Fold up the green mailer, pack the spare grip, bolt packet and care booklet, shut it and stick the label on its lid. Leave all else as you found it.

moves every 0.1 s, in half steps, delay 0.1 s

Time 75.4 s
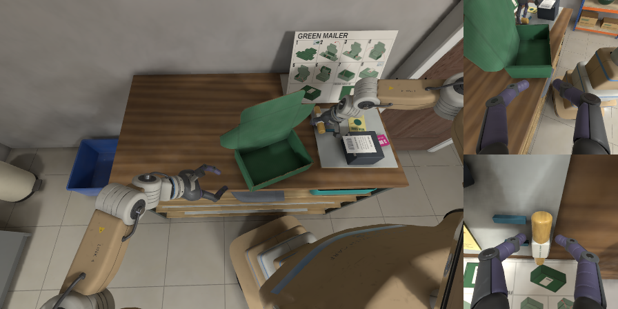C564 R600690382500594534400500499049t500467646i500532646e642595338 L492654303572562532541500409040t500529646i500472647e436606224

hold
Rt500512500i500488500
Ri500495500
Rt500501500i500499500
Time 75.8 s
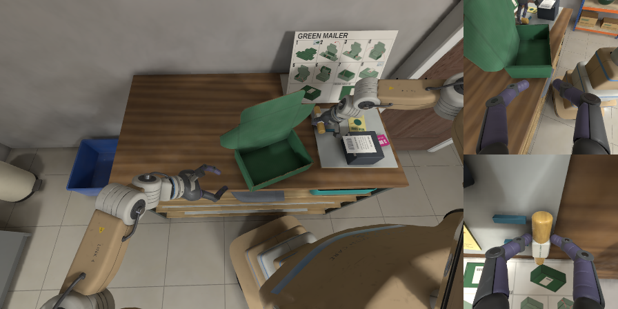C564 R600690382499594534400500499029t500478646i500523647e642595338 L492654303572562532541500409040t500529646i500472647e436606224

Rt500506498i500491497
Rt500512495i500482493
Rt500516494i500477491
Rt500515494
Rt500515494
R503488499i500478492
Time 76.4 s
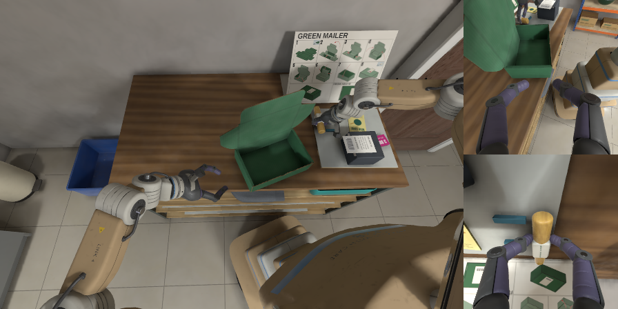C564 R600690382499594534400500499025t500480646i500522646e642595338 L492654303572562532541500409040t500529646i500472647e436606224

R503470499
R501444498e502462496
R501418498
R503404484501492498500
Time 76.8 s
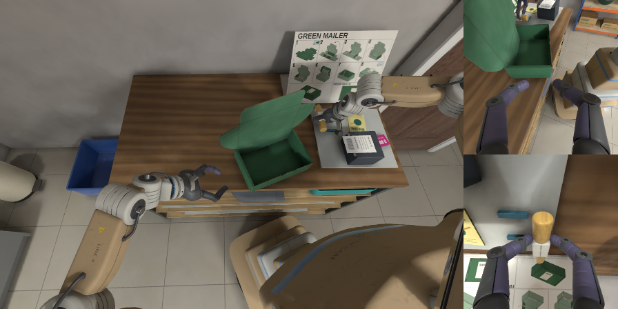C564 R600684382499594534400500499025t500480646i500522646e643591338 L492654303572562532541500409040t500529646i500472647e436606224

R507402459503480497500
R512416435506464496500
R515430413507452494500
R510448406508444493500
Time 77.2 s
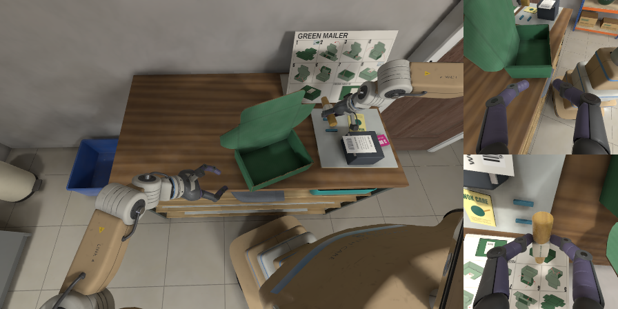C564 R601665375495593537401501484025t500480646i500522646e651580334 L492654303572562532541500409040t500529646i500472647e436606224

R495456404508440493500e539470478
R470470412508440493500e508474488
R446482421508440493500e478480501
R426494431508440493500e451486511
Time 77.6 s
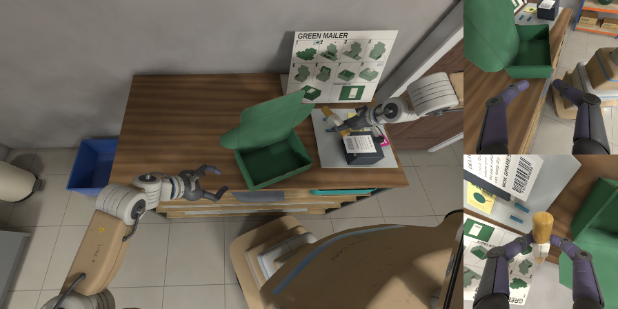C564 R599657356484591539416508447025t500480646i500522646e659574330 L492654303572562532541500409040t500529646i500472647e436606224

R410502442507442494500e432492515
R401508446507444494500e420500516
R399508452507444494500e421504515
R398510463509444495500e423512511
